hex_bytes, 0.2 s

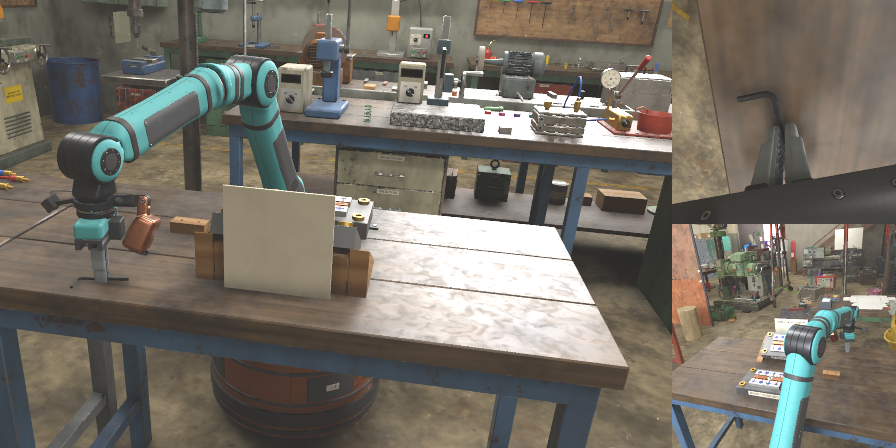R -407 512 991, 0 100 -1, -8 1 100, 5. Base. Camera 524, 2 36 93, 100 -5 0

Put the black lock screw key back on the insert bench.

80A7F97FF7F7801805FFF800800800
